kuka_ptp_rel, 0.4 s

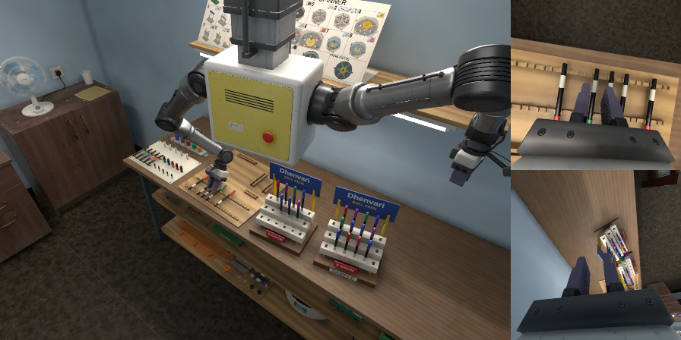R joints 38 137 -77 128 107 -48 -82, 131 -591 533, 0 0 -100, -94 33 0, 24. L joints 12 51 -73 89 57 -76 30, 151 358 77, -56 12 -82, 21 98 0, 21. Torso joints 655. Base. Camera -807 -414 1171, 68 37 -63, 48 -88 -1

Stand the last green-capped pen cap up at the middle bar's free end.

L: PTP_REL {A1 1.07, A2 -0.65, A3 -1.67, A4 -1.80, A5 0.61, A6 1.24, A7 -0.38}
